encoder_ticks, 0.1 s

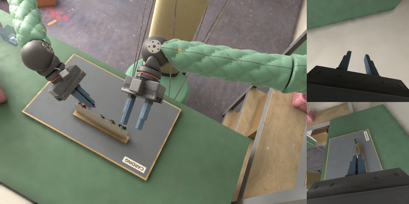R joints 13 55 -25 113 -90 57 -49, 667 -281 1008, 23 73 -64, 95 -31 0, 3. L joints 82 19 -106 113 8 -84 73, 759 -130 1134, 91 -12 -40, 32 83 46, 40. Torso joints 888. Camera 1019 -132 1749, -48 7 -87, -15 97 16
2191,2672,1760,3329,1025,2698,1493,3,2976,2261,843,3336,2136,1087,2873,40,888

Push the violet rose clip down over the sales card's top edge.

2181,2666,1760,3319,1026,2687,1472,0,2976,2261,843,3336,2136,1087,2873,40,888
